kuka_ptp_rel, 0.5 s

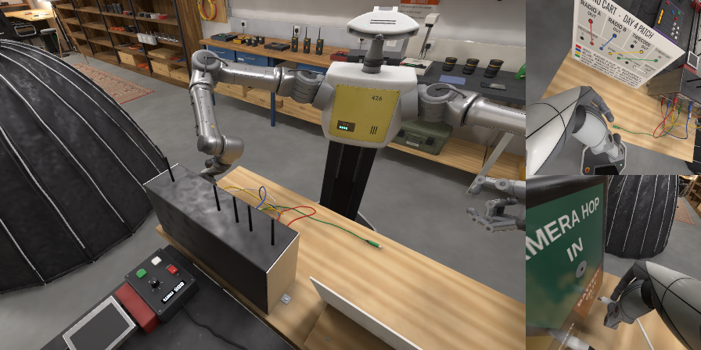R joints 88 87 -104 109 -111 75 -17, 547 -463 908, 42 12 -90, -28 -93 -25, 0, tips 18 40 122, 19 61 123, 7 48 68, -11 47 60. L joints 74 72 -50 78 -60 92 -113, 589 242 1184, -45 -75 -49, -64 -11 76, 13, tips 16 -30 122, 18 -72 124, 6 -46 80, -11 -43 71. Torso joints 684. Base. Camera 1086 -18 1576, -71 -29 -64, -36 93 -3

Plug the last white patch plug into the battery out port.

R: PTP_REL {A1 -0.10, A2 -0.35, A3 0.14, A4 -1.08, A5 0.25, A6 -0.24, A7 -0.72}
L: GRIP(12.4)
